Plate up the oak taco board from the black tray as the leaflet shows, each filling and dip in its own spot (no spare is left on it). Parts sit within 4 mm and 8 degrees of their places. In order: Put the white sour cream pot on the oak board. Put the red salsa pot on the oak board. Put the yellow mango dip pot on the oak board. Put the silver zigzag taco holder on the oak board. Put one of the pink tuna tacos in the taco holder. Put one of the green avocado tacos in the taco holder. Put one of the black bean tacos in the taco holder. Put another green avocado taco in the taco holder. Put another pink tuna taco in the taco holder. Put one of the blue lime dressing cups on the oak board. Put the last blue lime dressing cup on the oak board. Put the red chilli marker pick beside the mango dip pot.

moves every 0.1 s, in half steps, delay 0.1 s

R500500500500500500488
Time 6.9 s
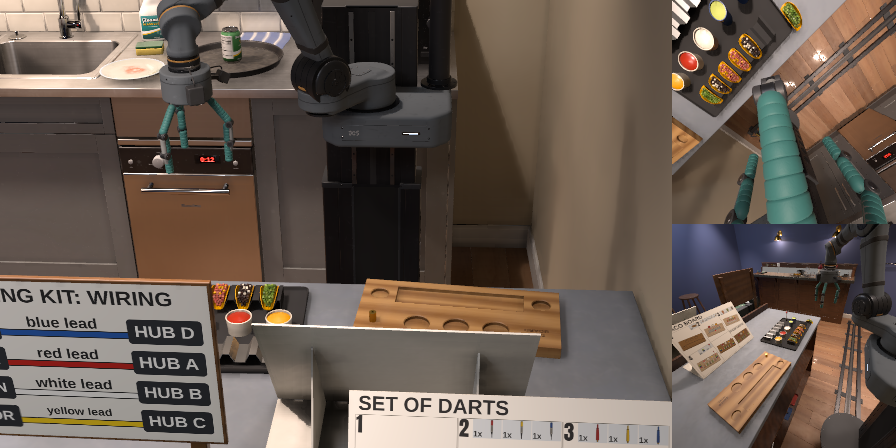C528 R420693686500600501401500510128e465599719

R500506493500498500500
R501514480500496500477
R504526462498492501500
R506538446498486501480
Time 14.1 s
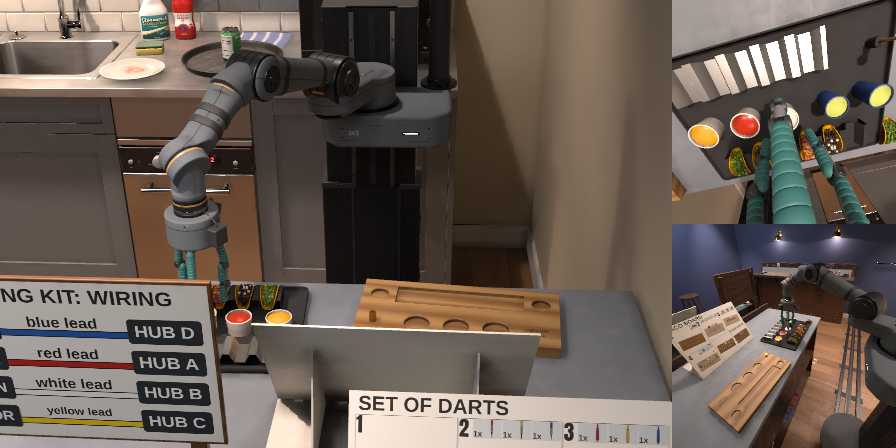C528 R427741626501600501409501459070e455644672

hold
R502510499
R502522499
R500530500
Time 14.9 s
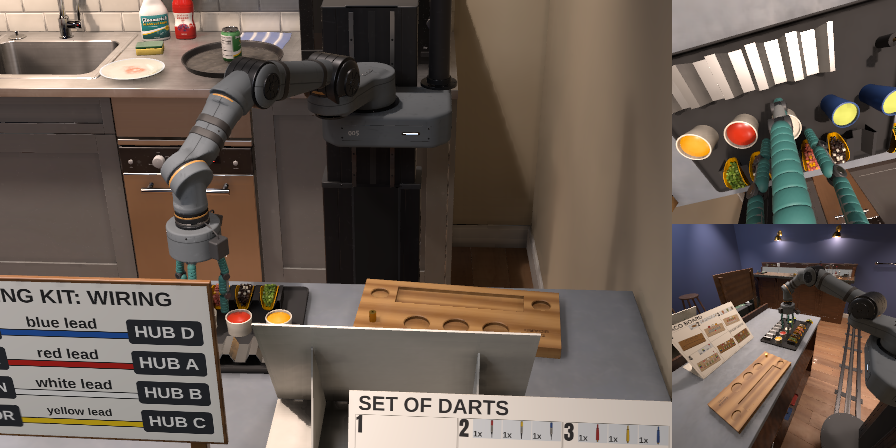C528 R427748626500600500409500459070e455647671

R500504500
hold
R500500500500500500476
R500500500
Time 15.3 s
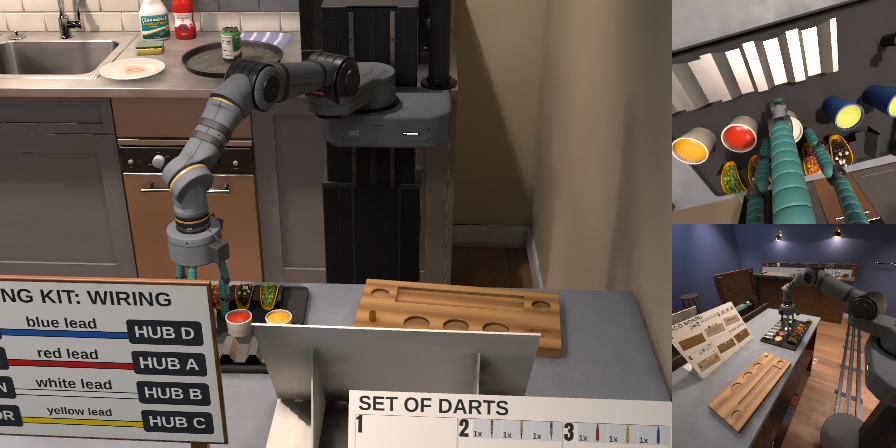C528 R427749626500600500409500459070e455648671

hold
hold
hold
hold
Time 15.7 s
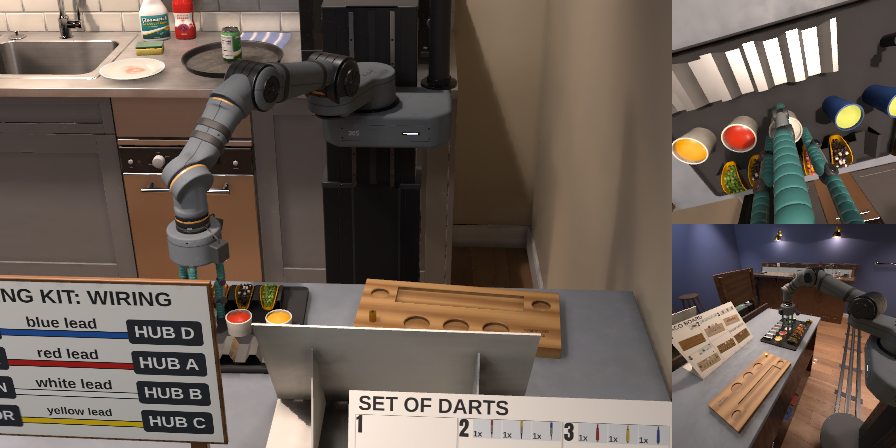C528 R427749626500600500409500459050e455648671

hold
R500500500500500500493
R500500500500500500504
hold
hold
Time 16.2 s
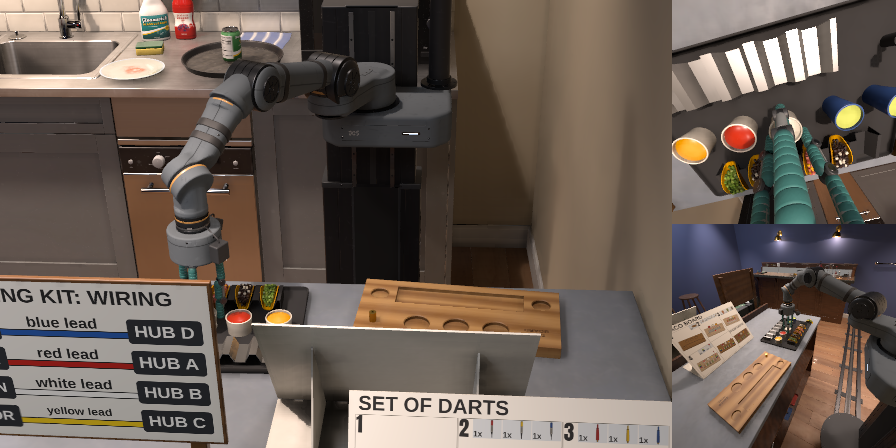C528 R427749626500600500409500459050e455648671

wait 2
R500484500
R500464500
R507440500
R519426500
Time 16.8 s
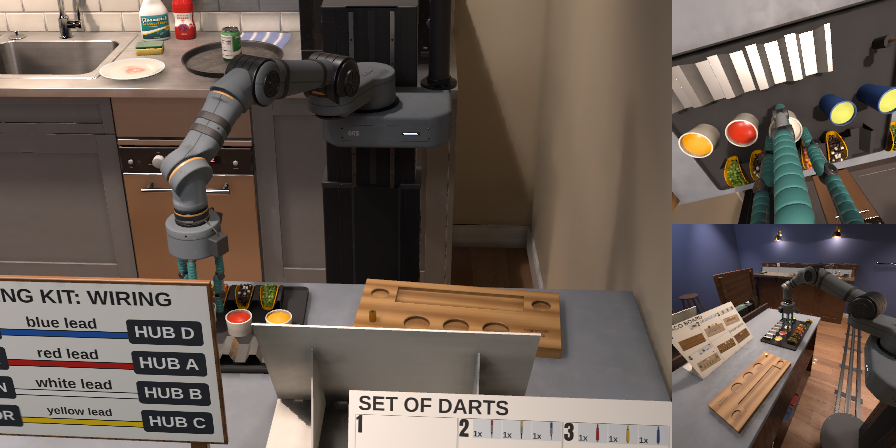C528 R427744626500600500409500459050e455646671

R547428499
R575440495
R597462492
R604484492
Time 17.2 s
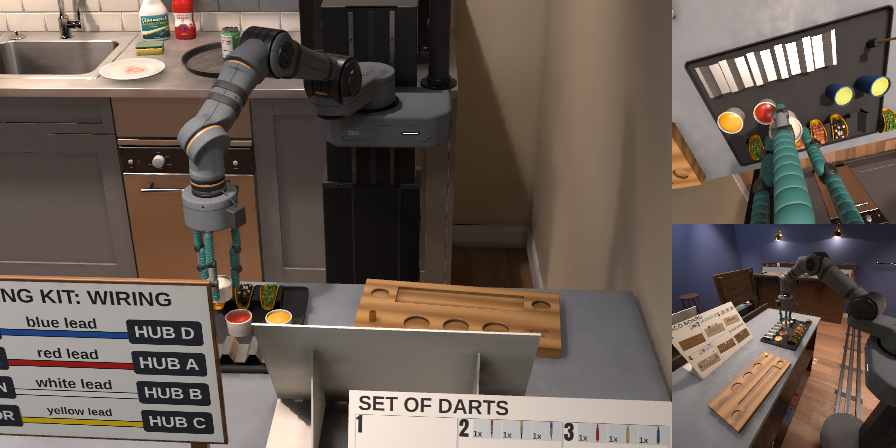C528 R439730624499600499409499459050e462633673

R606496491
R604500492
R606500494
R607500493
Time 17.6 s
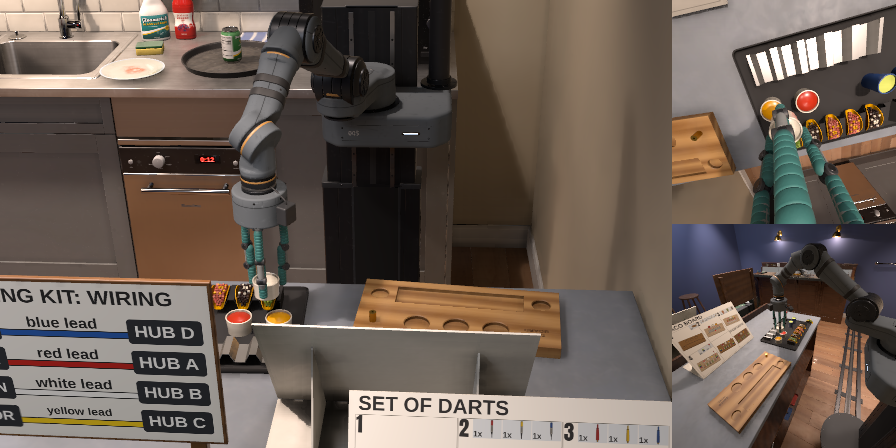C528 R462729623499600499409499459050e477625671

R606500491
R606500491
R604500492502500499500
R606500494
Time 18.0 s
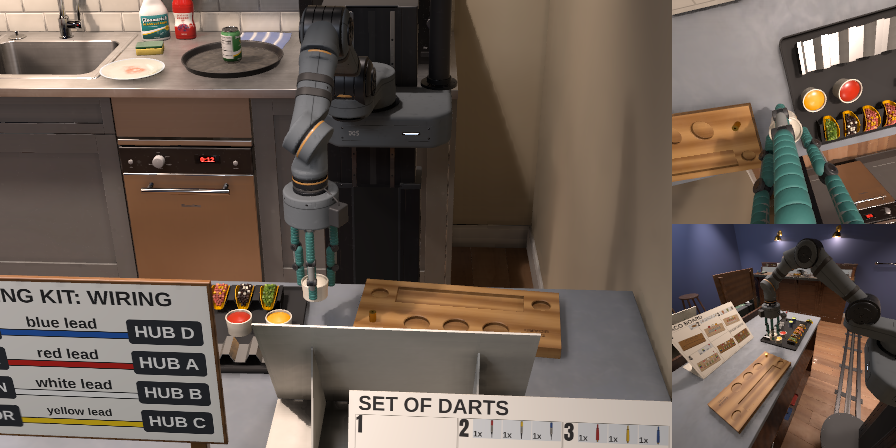C528 R485729621499600500409499459050e491622670

R604500492
R606500491
R606500491
R606500491
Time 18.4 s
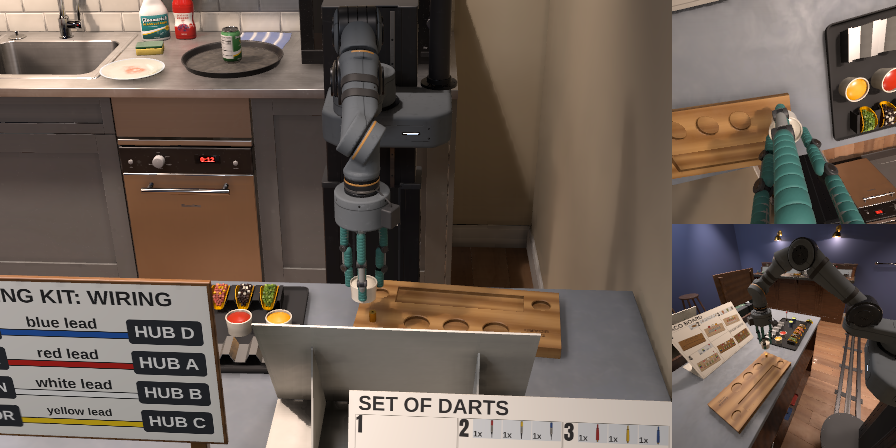C528 R508729618500600500409500459050e506622668

R604500492
R604502492
R604506492
R602514492
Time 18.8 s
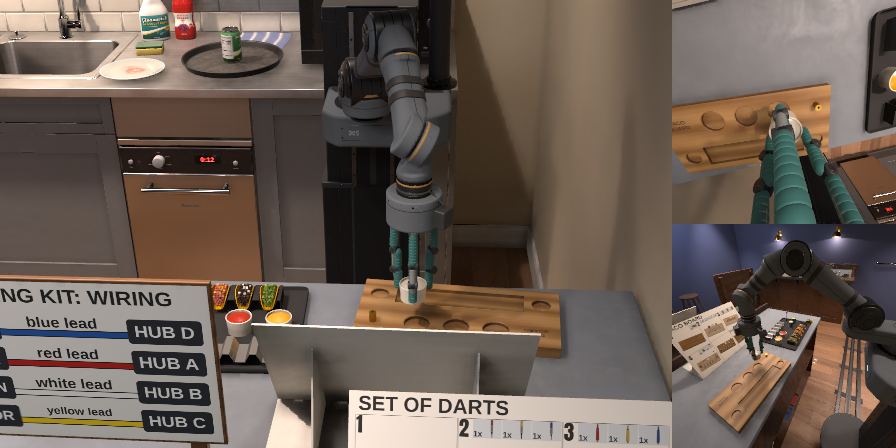C528 R528730617500600500409500459050e520624666

R584528494
R565540494
R536538496
R513530499
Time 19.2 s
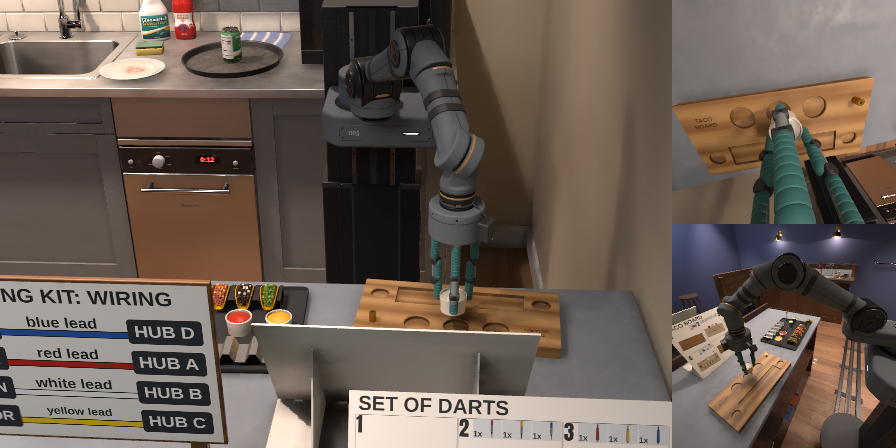C528 R548737615499600500409499459050e533631664

R503516501
hold
hold
hold
R499510498
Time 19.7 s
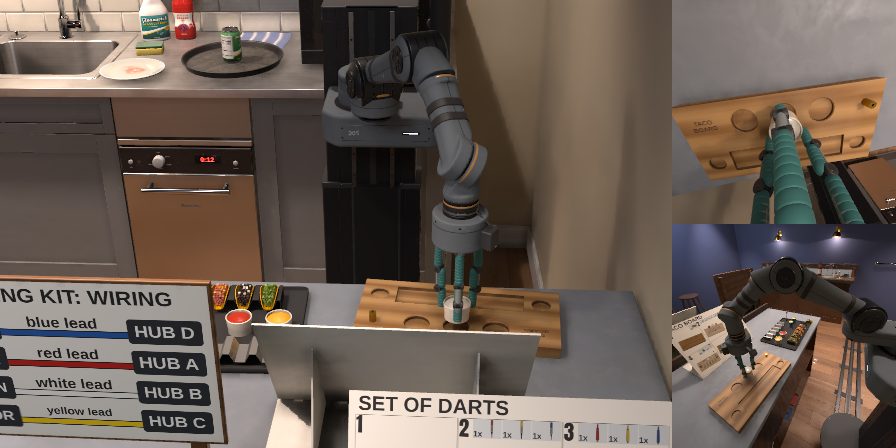C528 R549740615500600500409500459050e534634663

R498520497
R498524497
R499522498
R500518500
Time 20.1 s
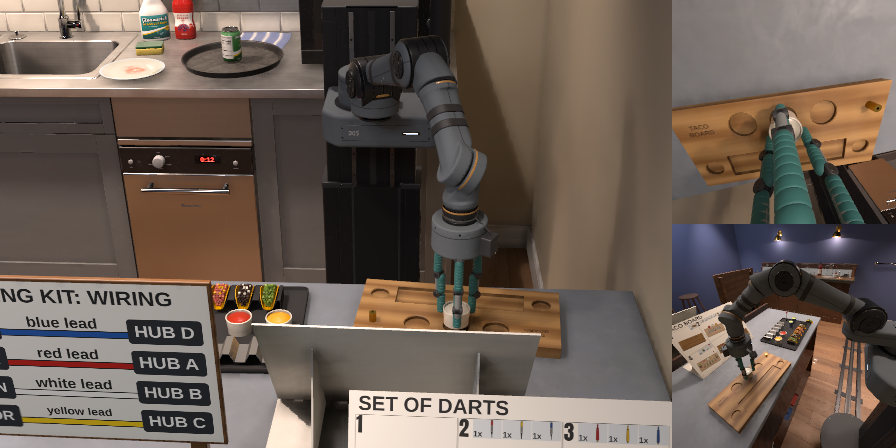C528 R549743614500600500409500459050e535636662

R500514500
R500508500
hold
hold
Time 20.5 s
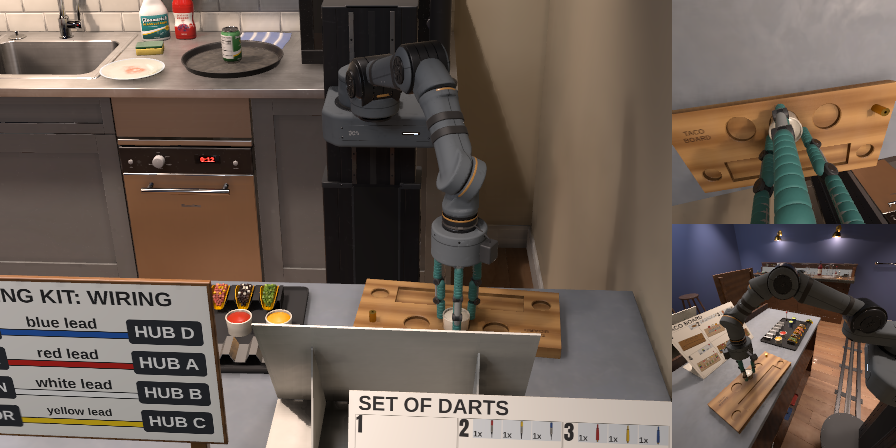C528 R549746614500600500409500459050e535638661

R500502500500500500514
hold
R500502500
hold
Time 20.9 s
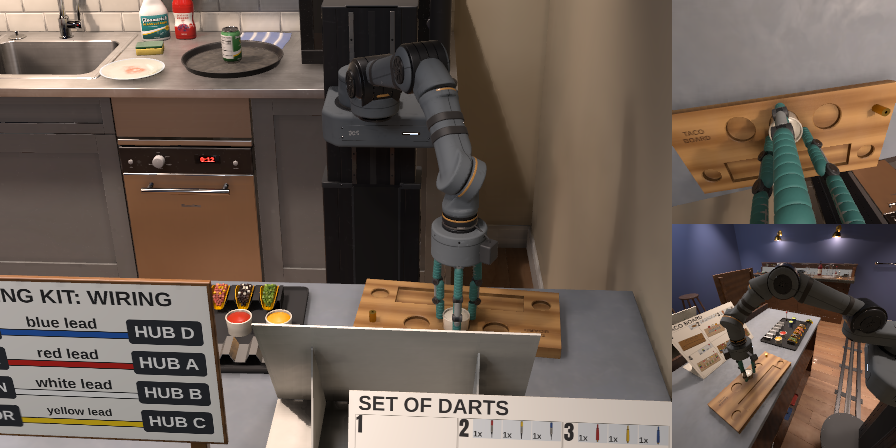C528 R549747614500600499409500459057e535638661

hold
hold
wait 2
R500482500
R494464502500500500505
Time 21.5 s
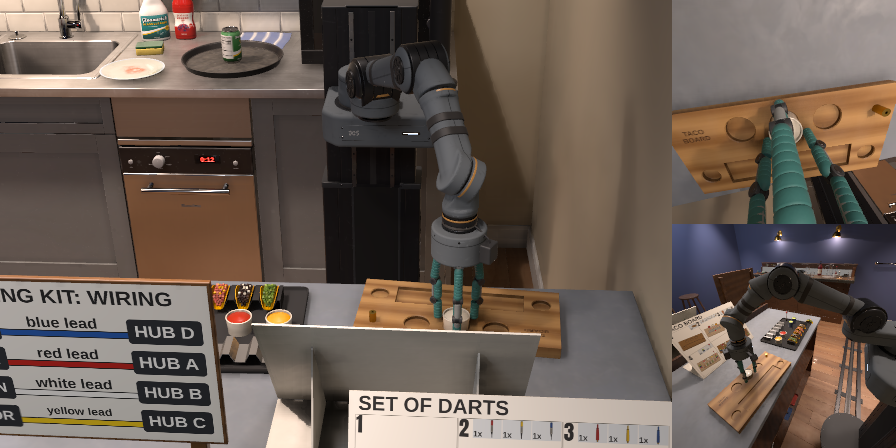C528 R549746614500600500409500459064e535638661

R466456503
R434460504
R406472506
R394486506
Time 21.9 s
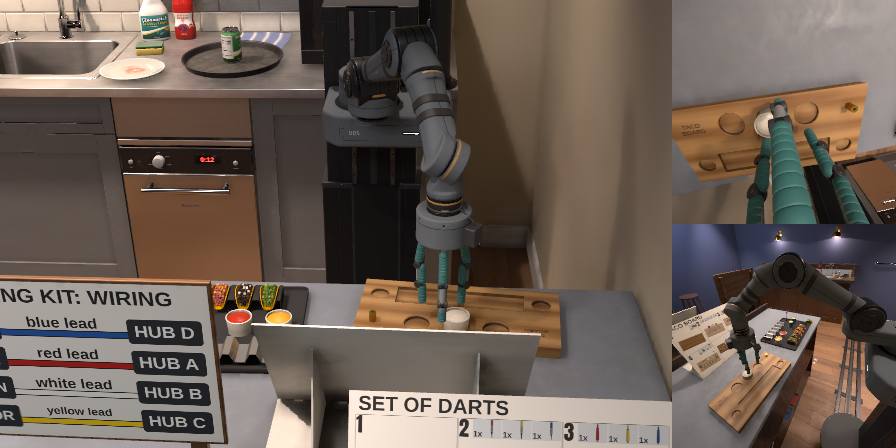C528 R539737615500600499409499459069e529631663

R390494506
R389498509
R389498509
R390498506
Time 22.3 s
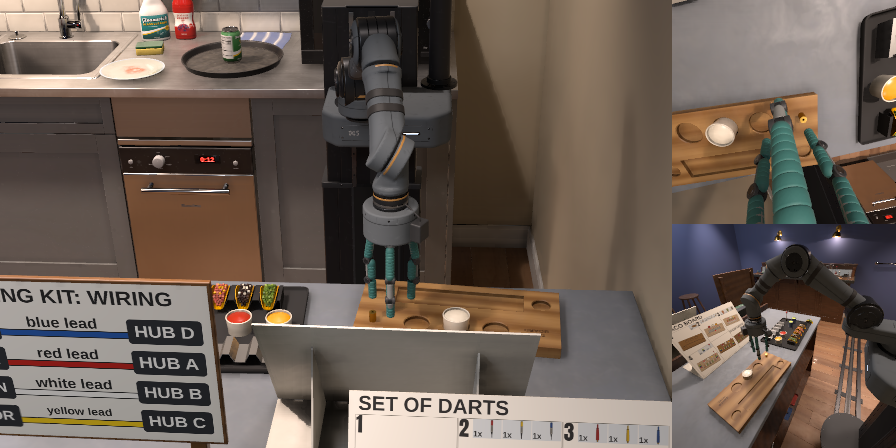C528 R515736617500600499409500459069e514627664

R390500506
R390500506
R390498506
R388498508
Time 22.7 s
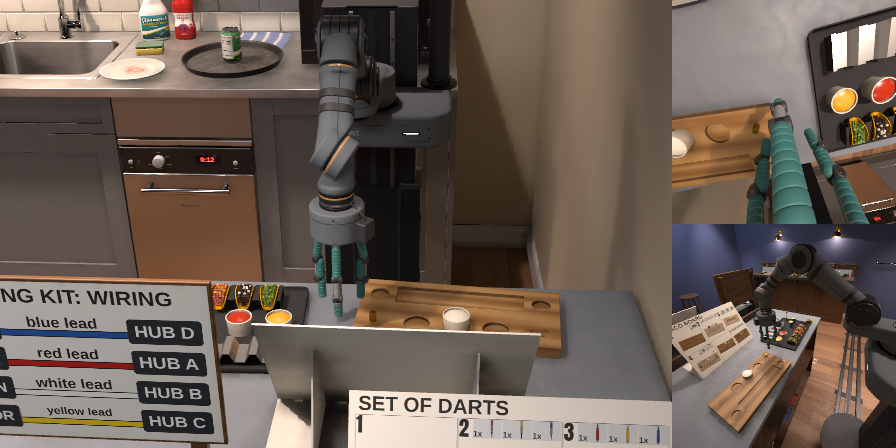C528 R494736619500600500409500458069e498626666

R388498508
R388498508
R390500506
R393504507
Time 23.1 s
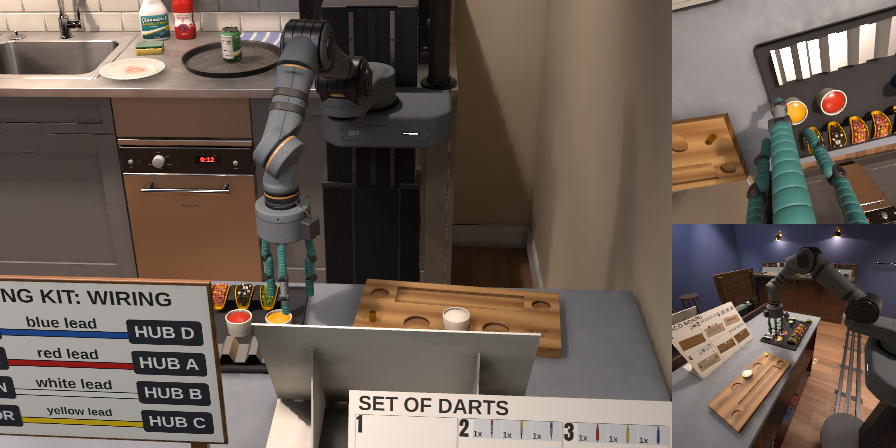C528 R467735621500600500409500459069e482628668

R402510506
R417516504
R444522502
R471524502
